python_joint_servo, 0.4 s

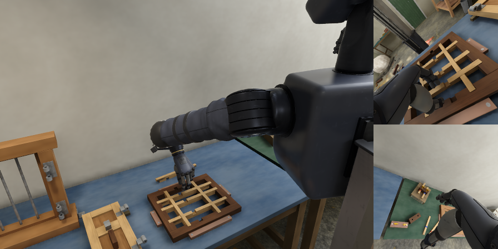R joints 120 68 -77 112 -90 97 -137, 462 -311 1484, 0 0 -100, 100 0 0, 96, tips 15 -12 123, 21 106 124, 4 106 125, -13 107 122, -28 104 102. L joints 57 40 -84 51 99 -94 -151, 460 359 942, 0 0 -100, 93 36 0, 30, tips 15 -25 124, 24 -70 125, 6 -70 125, -9 -41 66, -21 -39 60. Torso joints 930. Base. Camera -445 432 1653, 90 -10 -41, -13 -99 -4
right.servo_j([2.099, 1.185, -1.342, 1.948, -1.567, 1.698, -2.383])
right.gripper.move(0.096)
right.move_thumb(0.015, -0.012, 0.123)
right.move_index(0.021, 0.106, 0.124)
right.move_middle(0.004, 0.106, 0.125)
right.move_ring(-0.013, 0.107, 0.122)
right.move_little(-0.028, 0.104, 0.102)
left.servo_j([0.990, 0.702, -1.470, 0.899, 1.733, -1.638, -2.629])
left.gripper.move(0.030)
left.move_thumb(0.015, -0.025, 0.124)
left.move_index(0.024, -0.070, 0.125)
left.move_middle(0.006, -0.070, 0.125)
left.move_ring(-0.009, -0.041, 0.066)
left.move_little(-0.021, -0.039, 0.060)
torso.move(0.930)
base.move(0.000, 0.000, 0.000)

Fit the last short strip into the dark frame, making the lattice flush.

right.servo_j([2.098, 1.182, -1.344, 1.946, -1.569, 1.697, -2.382])
left.servo_j([1.022, 0.762, -1.439, 0.932, 1.831, -1.628, -2.460])
left.gripper.move(0.031)
left.move_thumb(0.015, -0.024, 0.124)
left.move_ring(-0.010, -0.041, 0.066)
